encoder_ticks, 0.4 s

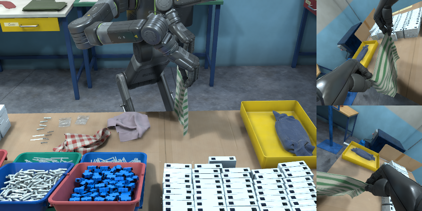R joints 82 44 -70 83 98 -69 -15, 545 -173 260, -12 8 -99, 60 80 -1, 0, tips 14 43 125, 20 53 126, 4 49 127, -13 47 122, -28 49 109. L joints 106 -5 -97 108 74 -104 136, 356 -87 251, 2 -3 -100, -91 -42 -1, 0, tips 15 -42 125, 22 -52 126, 3 -47 125, -12 -47 121, -28 -49 109. Torso joints 297. Base. Camera 1424 -715 808, -76 37 -53, 44 90 -1
2984,2554,1256,2994,3167,1261,1878,0,14,43,125,20,53,126,4,49,127,-13,47,122,-28,49,109,3257,1990,947,3272,2890,862,3594,0,15,-42,125,22,-52,126,3,-47,125,-12,-47,121,-28,-49,109,297,0,0,2048

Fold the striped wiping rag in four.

2983,2593,1272,3011,3185,1241,1861,0,17,64,117,20,37,120,5,42,123,-13,48,122,-28,49,109,3263,1949,964,3242,2896,857,3578,0,17,-62,117,20,-40,121,4,-42,123,-12,-48,121,-28,-50,109,297,0,0,2048
